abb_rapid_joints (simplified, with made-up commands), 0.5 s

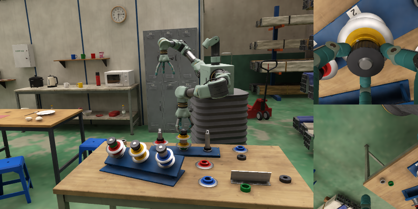R joints -28 133 56 112 -85 111 107, 373 -256 463, 0 0 -100, 0 100 0, 142, tips 0 -82 147, 71 41 147, -71 41 147. L joints 92 72 -106 135 -129 95 -163, 332 322 148, 0 0 -100, -95 32 0, 46, tips 0 31 146, 27 -16 146, -27 -16 146. Torso joints 439. Base. Camera 596 1781 647, -7 -97 -21, -100 8 -5
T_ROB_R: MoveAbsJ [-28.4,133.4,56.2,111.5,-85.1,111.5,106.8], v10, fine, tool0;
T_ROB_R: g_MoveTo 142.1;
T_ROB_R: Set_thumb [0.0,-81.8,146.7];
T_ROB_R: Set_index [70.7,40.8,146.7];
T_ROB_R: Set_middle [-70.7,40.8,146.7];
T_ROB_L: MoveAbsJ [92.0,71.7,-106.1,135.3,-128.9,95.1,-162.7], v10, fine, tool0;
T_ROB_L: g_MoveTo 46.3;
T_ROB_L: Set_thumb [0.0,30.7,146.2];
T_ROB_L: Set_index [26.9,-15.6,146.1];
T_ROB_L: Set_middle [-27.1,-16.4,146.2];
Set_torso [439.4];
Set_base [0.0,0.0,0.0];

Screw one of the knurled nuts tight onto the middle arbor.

T_ROB_L: MoveAbsJ [84.3,72.0,-97.0,135.2,-130.9,99.5,-102.5], v80, fine, tool0;
T_ROB_L: g_MoveTo 64.3;
T_ROB_L: Set_thumb [0.0,39.3,146.1];
T_ROB_L: Set_index [34.4,-20.6,146.2];
T_ROB_L: Set_middle [-34.9,-19.7,146.4];
Set_base [-0.1,0.0,0.0];
